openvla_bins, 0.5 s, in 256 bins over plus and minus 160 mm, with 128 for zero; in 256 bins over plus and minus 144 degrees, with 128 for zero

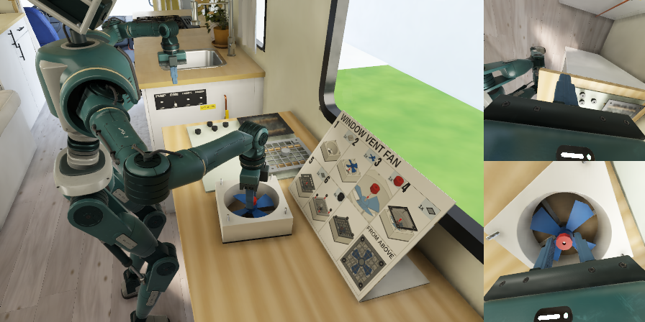R 27 109 943, 0 83 55, 19 -54 82, 39. L -285 -342 1409, 0 83 56, 96 -16 23, 0. Base. Camera 1543, 0 -83 -56

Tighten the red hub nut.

128 128 128 128 80 97 90 128 128 128 128 128 128 0 128 128 128
